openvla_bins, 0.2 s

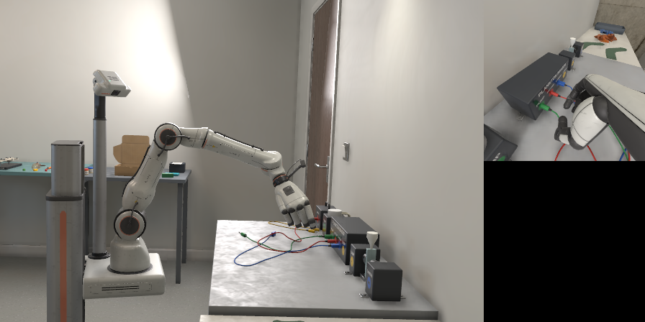R 260 250 1850, 42 88 23, 15 18 -97, 10, tips 24 45 155, 25 89 157, 9 62 105, -14 57 94, -30 56 85. Base. Camera 507, 3 -99 -11

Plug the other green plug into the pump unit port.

113 127 132 129 101 123 18 128 128 128 128 128 128 128 128 128 128 128 128 128 128 128 128 128 128
